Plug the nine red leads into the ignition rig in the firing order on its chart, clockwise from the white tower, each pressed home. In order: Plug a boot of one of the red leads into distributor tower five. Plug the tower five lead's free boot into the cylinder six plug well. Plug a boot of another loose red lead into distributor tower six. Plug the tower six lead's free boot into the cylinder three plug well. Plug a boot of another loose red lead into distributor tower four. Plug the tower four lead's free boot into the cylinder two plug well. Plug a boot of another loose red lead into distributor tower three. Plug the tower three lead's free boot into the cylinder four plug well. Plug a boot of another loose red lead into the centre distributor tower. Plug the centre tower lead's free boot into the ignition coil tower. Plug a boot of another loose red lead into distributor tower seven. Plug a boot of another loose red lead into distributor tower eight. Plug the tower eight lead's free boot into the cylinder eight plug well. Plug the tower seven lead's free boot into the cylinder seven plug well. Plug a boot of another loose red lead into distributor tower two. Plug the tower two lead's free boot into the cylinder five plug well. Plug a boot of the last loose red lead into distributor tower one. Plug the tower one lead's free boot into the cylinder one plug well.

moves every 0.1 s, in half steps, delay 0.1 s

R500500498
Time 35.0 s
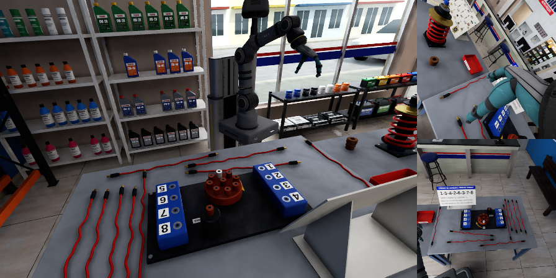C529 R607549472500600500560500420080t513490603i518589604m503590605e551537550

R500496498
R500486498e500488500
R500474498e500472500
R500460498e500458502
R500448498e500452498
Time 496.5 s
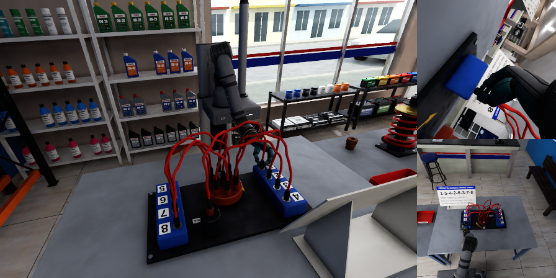C529 R546615402475535410596498472009t513529604i518549605m504551605e514526480

Rm501491496
Ri499488495
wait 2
R496498496504500486500t503524489i499486494m500490496
R493498493505498472500t503525488i499485493m500489495
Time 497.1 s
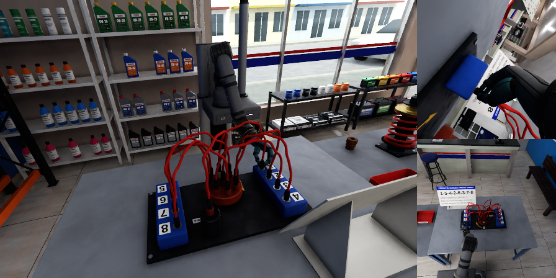C529 R546615402475535410596497472008t513529604i518548605m504551605e514526480

R493500493503498470500t503526488i498484493m500488495
R493504493500500480500i497485493
R493508491499500488500m501487494
R491510491
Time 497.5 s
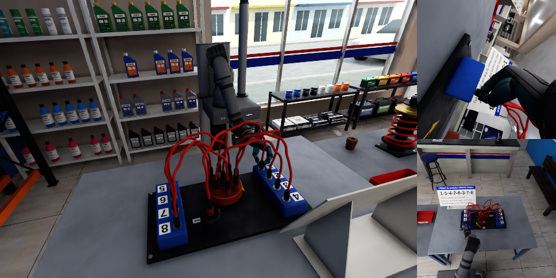C529 R546616402481540410595483473007t510530604i514547604m502552606e510528479

R491512491498500496500
R491516493
R492516495500502498500
R494514495
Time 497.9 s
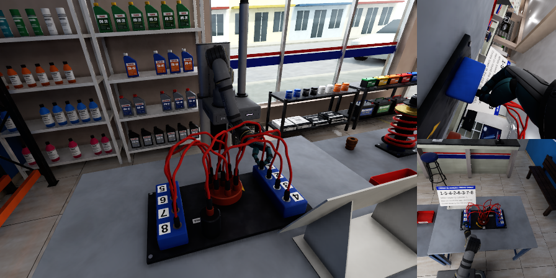C529 R546616402483539410595481474007t508530603i514547604m502552606e509530479

R496512496504502504500t509525489m502486493
R499512494505502509500
R499510492507500513500
R499508492507500513500
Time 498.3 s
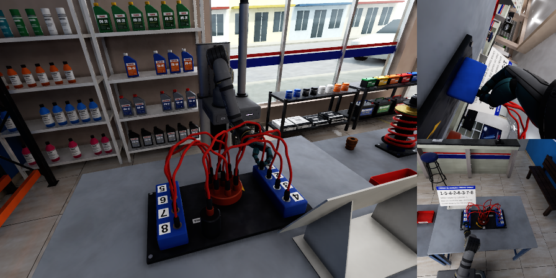C529 R546617402481539410595484473007t508530603i514547604m504552606e510530479

R497508492505500511500t509520492i503488495m500488495
Rt509515495i503492497m499490496
Rt508510497i503495499m499492497
Rt506505499i501499500m500494498
